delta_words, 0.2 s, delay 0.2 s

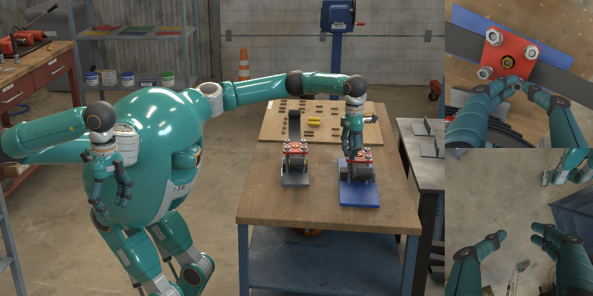R -292 653 1120, 0 100 0, 54 0 84, 40, tips 0 -29 145, 12 28 146, -12 28 146. L 402 760 1601, 0 100 0, 16 0 -99, 6, tips 0 12 145, 12 -9 146, -12 -14 146. Base. Camera 886, -1 41 91, 100 4 0

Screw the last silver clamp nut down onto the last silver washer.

R left 1 open 1t500500500i500500500m500500500 L left 4 away 1 cw 49 close 6t500484493i500511495m500510496 B500500500
